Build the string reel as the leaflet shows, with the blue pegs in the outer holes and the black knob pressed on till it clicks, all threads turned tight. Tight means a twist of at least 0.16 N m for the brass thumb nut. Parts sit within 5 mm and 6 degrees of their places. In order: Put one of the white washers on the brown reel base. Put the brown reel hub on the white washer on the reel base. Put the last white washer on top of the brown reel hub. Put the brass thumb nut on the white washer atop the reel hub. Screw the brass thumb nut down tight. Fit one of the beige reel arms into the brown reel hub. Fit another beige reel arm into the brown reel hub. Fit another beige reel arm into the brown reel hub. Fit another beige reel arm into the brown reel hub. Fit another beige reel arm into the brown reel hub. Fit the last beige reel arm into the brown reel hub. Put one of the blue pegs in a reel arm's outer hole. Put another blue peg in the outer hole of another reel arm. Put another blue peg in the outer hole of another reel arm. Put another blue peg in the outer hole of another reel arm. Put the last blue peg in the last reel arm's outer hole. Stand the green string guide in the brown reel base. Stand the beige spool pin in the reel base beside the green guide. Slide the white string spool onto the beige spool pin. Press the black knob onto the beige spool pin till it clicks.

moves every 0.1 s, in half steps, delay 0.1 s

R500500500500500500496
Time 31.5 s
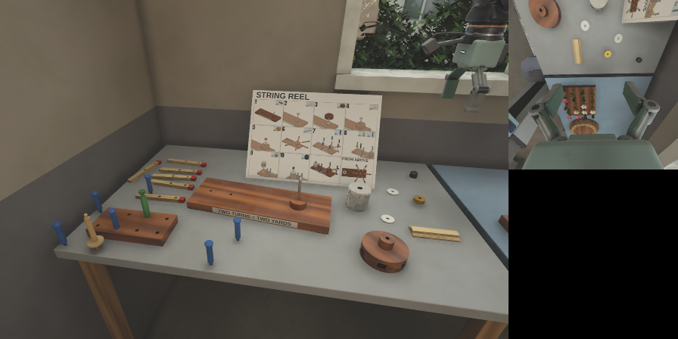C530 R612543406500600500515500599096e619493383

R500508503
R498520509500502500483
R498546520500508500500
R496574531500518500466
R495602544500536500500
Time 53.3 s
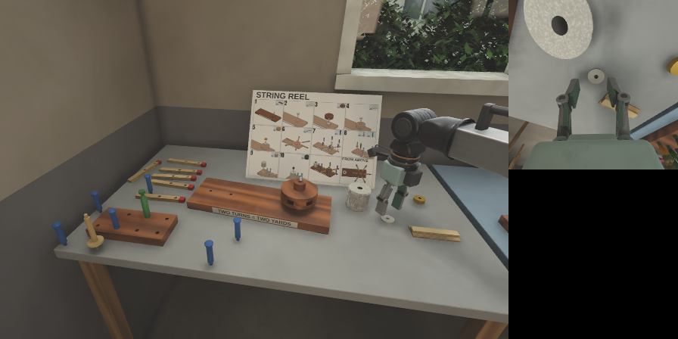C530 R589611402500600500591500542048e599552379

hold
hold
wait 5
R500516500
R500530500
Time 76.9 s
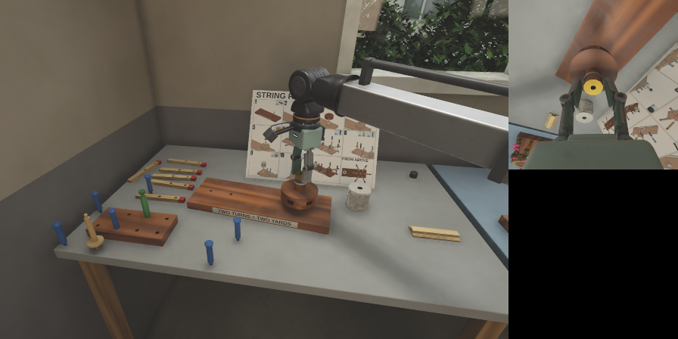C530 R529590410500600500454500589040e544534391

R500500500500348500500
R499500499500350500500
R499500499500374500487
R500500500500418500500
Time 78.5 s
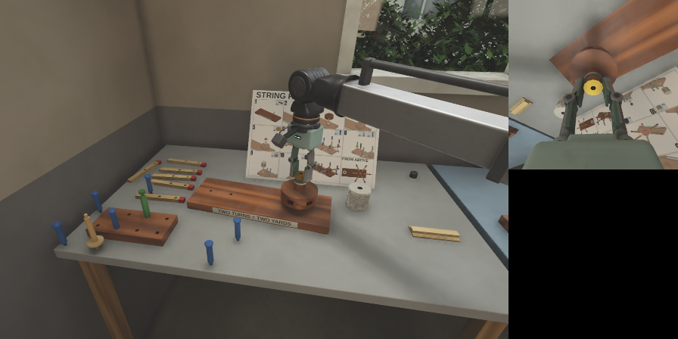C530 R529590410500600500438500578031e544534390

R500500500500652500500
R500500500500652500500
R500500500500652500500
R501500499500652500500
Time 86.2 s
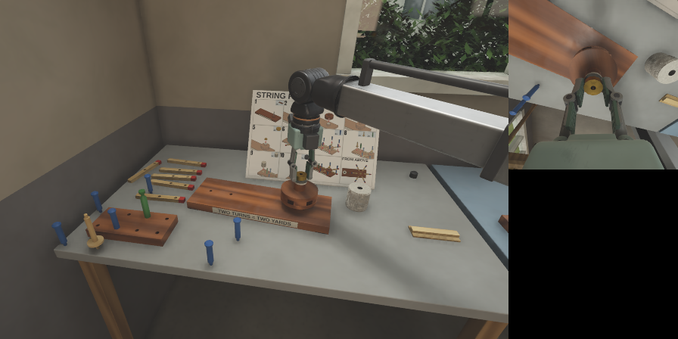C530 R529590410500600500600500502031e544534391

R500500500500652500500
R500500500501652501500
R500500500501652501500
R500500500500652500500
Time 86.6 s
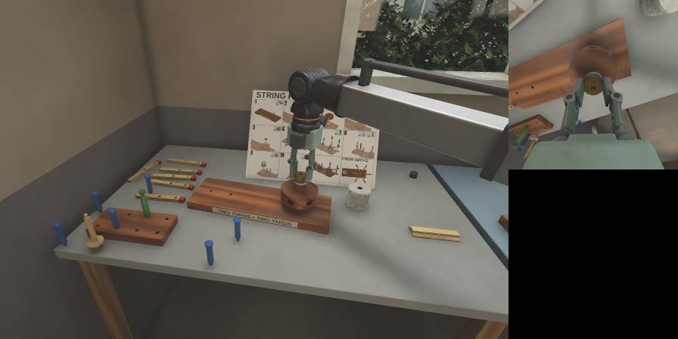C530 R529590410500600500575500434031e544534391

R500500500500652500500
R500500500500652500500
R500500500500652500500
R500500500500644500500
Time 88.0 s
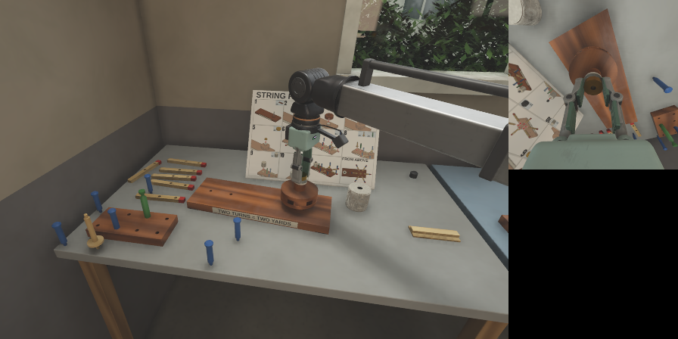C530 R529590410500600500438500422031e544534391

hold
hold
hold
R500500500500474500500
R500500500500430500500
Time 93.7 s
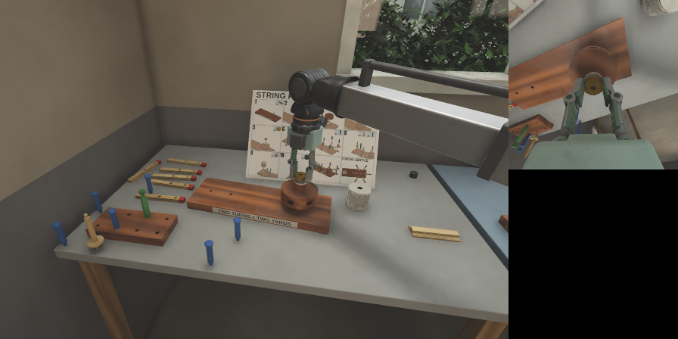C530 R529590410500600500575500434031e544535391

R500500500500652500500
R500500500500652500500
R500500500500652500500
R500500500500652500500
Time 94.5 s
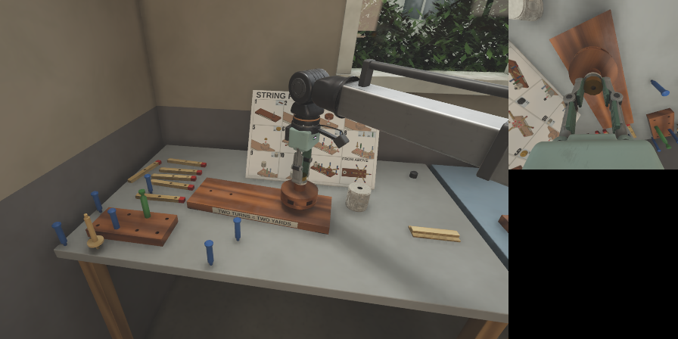C530 R529590410500600500440500420031e544535391

hold
hold
R500500500500500500510
R500500500500500500509
hold
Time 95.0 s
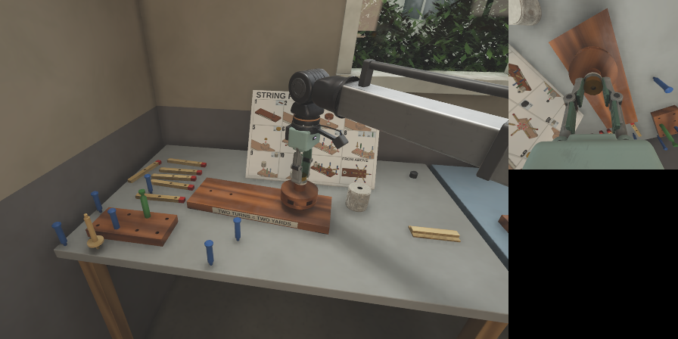C530 R529590410500600500438500422033e544535391

hold
R500500500500492500500
R500500500500452500500
R500500500500406500500
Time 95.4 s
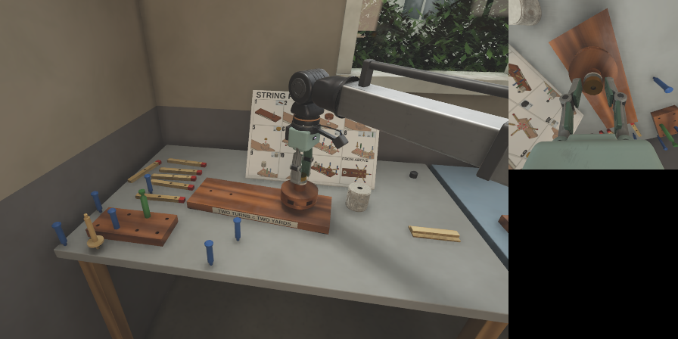C530 R529590410500600500438500421040e544535391

R500500500500370500500
R500500500500354500500
R500500500500348500500
R500500500500346500500
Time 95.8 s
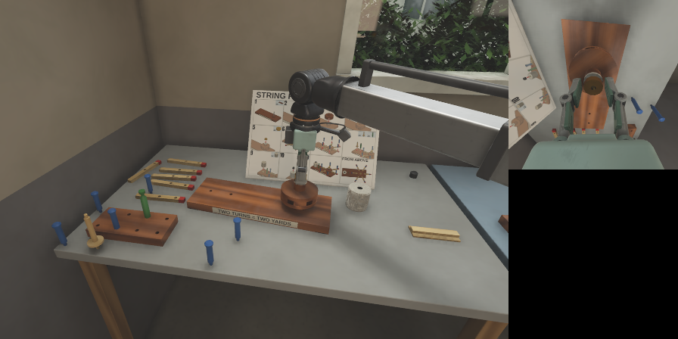C530 R529590410500600500504500400040e544535391

R500500500500346500500
R500500500500346500500
R500500500500346500500
R500500500500346500500
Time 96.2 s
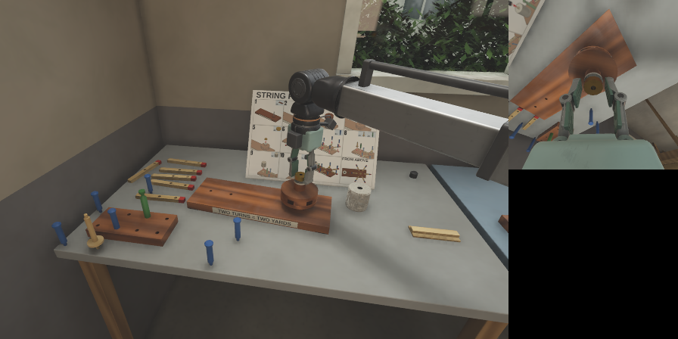C530 R529590410500600500571500429040e544535391

R500500500500346500500
R500500500500346500500
R500500500500346500500
R500500500500348500500
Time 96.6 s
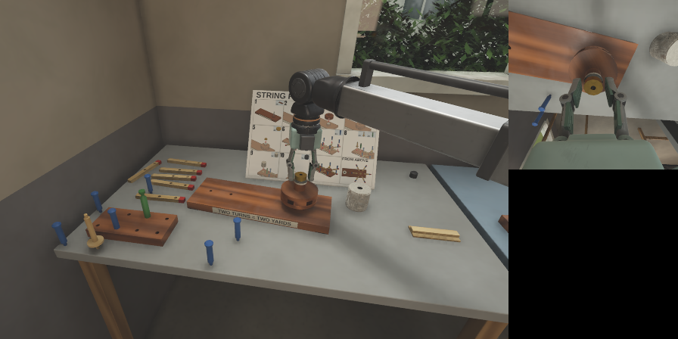C530 R529590410500600500600500508040e544535391

R500500500500348500500
R500500500500346500500
R500500500500346500500
R500500500500346500500
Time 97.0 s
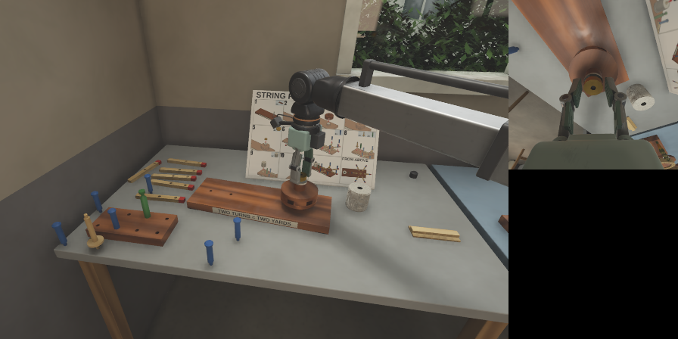C530 R529590410500600500560500580040e544535391

R500500500500346500500
R500500500500346500500
R500500500500346500500
R500500500500354500481
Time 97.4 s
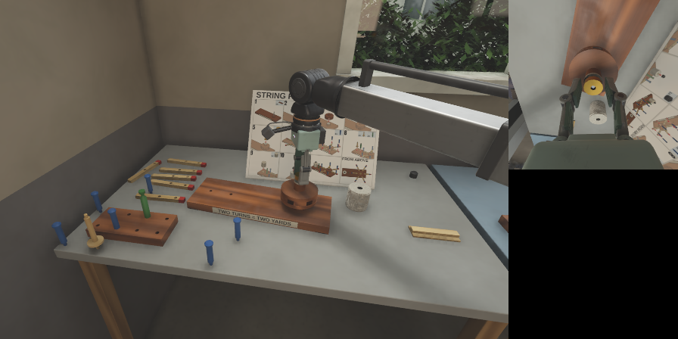C530 R529590410500600500478500598040e544535391

R500500500500394500500
hold
hold
R500500500500494500500
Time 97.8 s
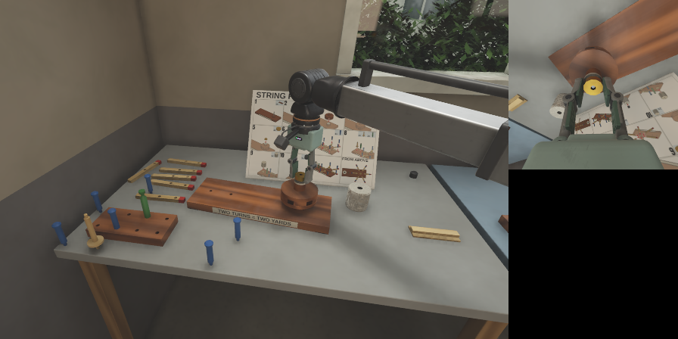C530 R529590410500600500422500563031e544535391

hold
R500500500500508500500
R500500500500548500500
R500500500500596500500
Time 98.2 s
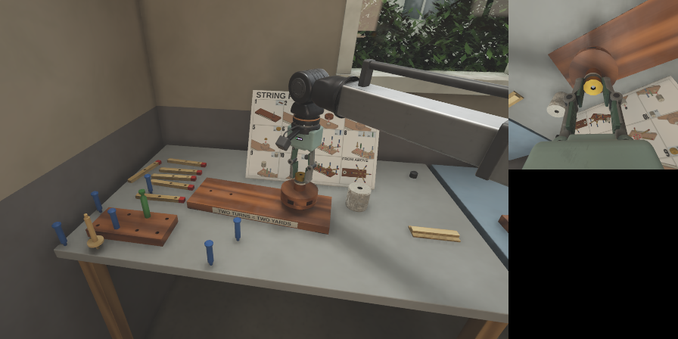C530 R529590410500600500423500564030e544535391

R500500500500634500500
R500500500500650500500
R500500500500656500500
R500500500500658500500
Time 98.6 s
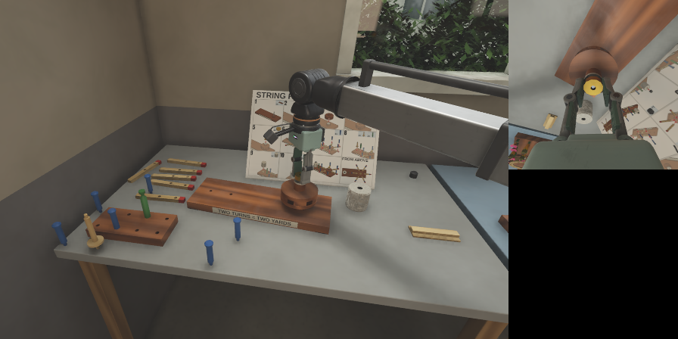C530 R529590410500600500472500596030e544535391

R500500500500658500500
R500500500500658500500
R500500500500658500500
R500500500500658500500
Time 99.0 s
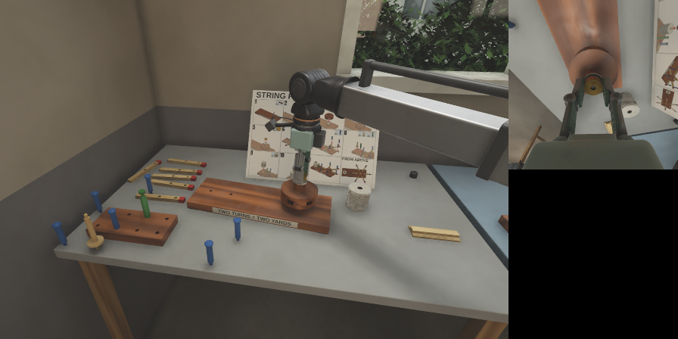C530 R529591410500600500565500576030e544535390

R500500500500658500500
R500500500500658500500
R500500500500658500500
R500500500500652500500
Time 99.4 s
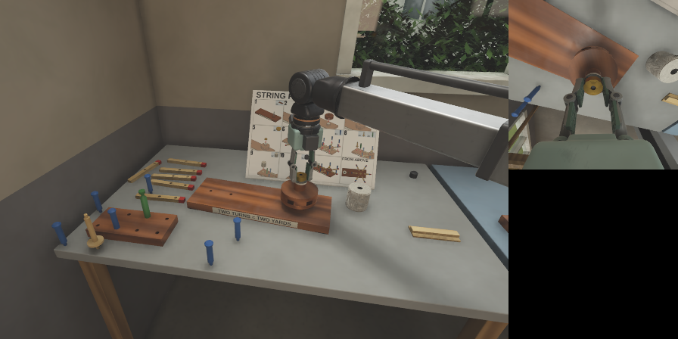C530 R529591410500600500600500499030e544535390

R500500500500624500500
R500500500500592500500
R500500500500566500500
R500500500500554500500
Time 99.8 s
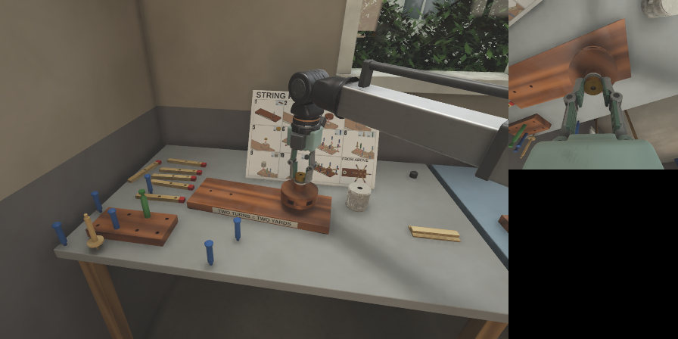C530 R529591410500600500580500440030e544535390

R500500500500550500500
R500500500500550500500
R500500500500550500500
R500500500500550500500
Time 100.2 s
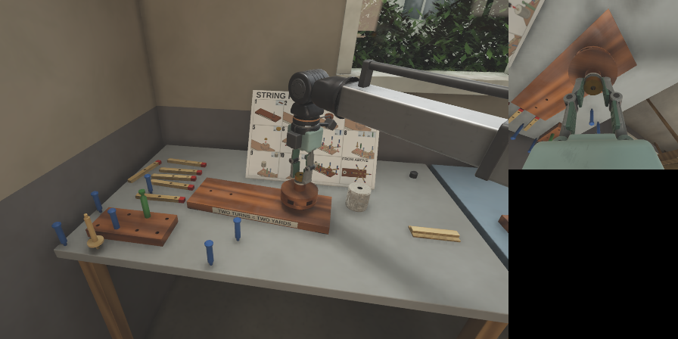C530 R529591410500600500559500419030e544535390

R500500500500550500500
R500500500500550500500
R500500500500548500500
R500500500500548500500
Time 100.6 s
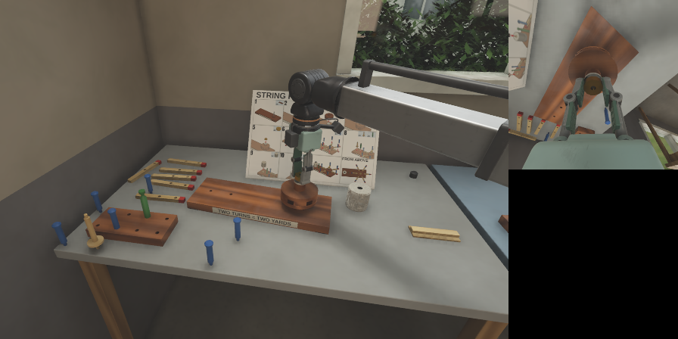C530 R529591410500600500534500406030e544535391

R500498500500550500500
R500498500500550500500
R500498500500550500500
R500498500500550500500
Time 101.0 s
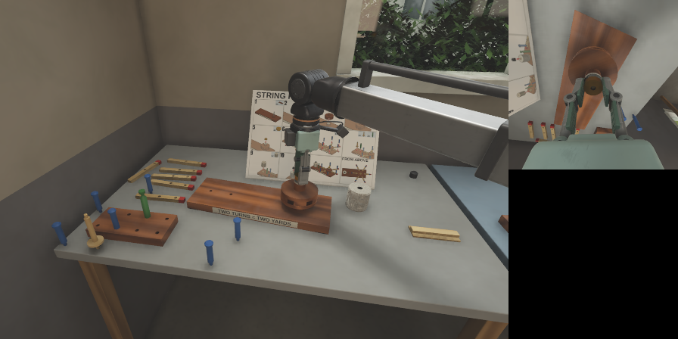C530 R529591410500600500507500400030e544535391

R500498500500548500500
R500498500500550500500
R500498500500550500500
R500498500501550501490
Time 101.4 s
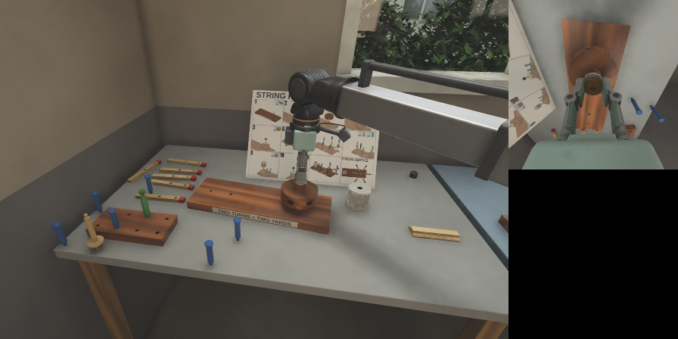C530 R529591410500600500480500402029e544535391

R500500500500500500500
hold
hold
hold
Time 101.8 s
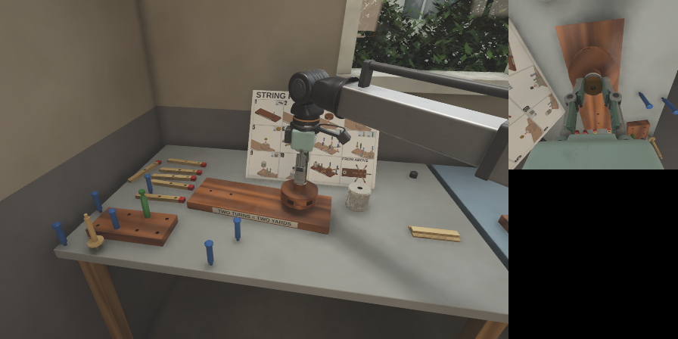C530 R529591410500600500469500405029e544535391

hold
R500500500500498500500
R500500500500506500500
R500500500500512500500
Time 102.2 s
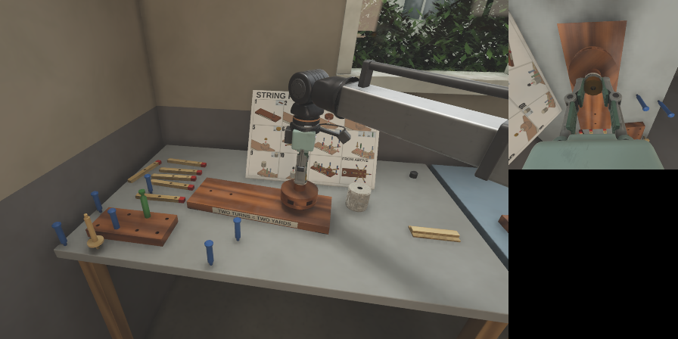C530 R529591410500600500472500404029e544535391

R500500500500518500500
R500500500500520500500
R500500500500516500500
hold
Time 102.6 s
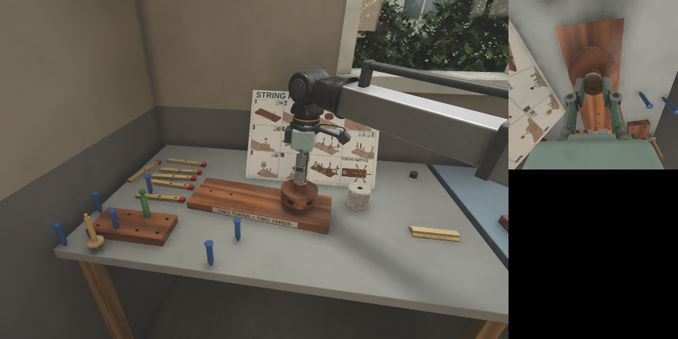C530 R529591410500600500464500407029e544535391

hold
hold
R500500500500502500513
hold
hold
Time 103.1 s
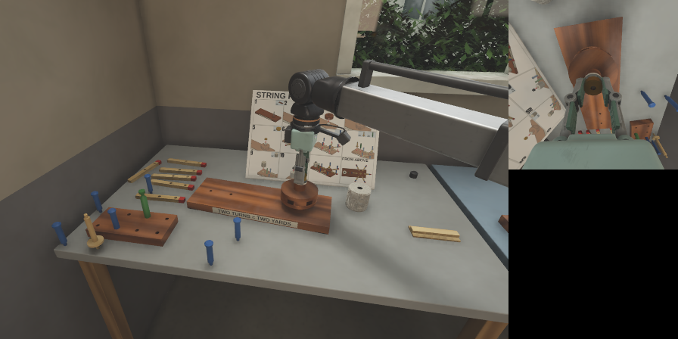C530 R529591410500600500463500407029e544535391

hold
R500496500
R500484500
R501468501
